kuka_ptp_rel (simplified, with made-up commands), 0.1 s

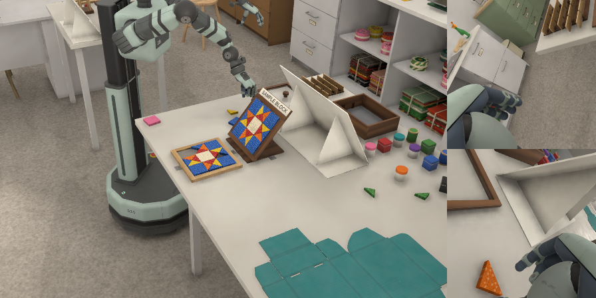R joints 123 -2 34 91 48 2 23, 579 -101 914, -1 0 -100, 91 -40 -1, 23, tips 13 15 105, 13 64 105, 5 37 62, -8 34 55. L joints 164 77 38 118 77 5 -45, 441 400 1050, -1 0 -100, -99 -17 1, 81, tips 13 10 103, 18 -89 104, 3 -89 105, -11 -90 102. Torso joints 723. Base. Camera 1079 -1881 1929, -27 77 -57, 94 33 0

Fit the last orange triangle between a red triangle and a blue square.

R: PTP_REL {A1 -1.93, A2 0.11, A3 0.34, A4 -1.36, A5 0.46, A6 1.14, A7 -0.37}
R: GRIP(23.0)
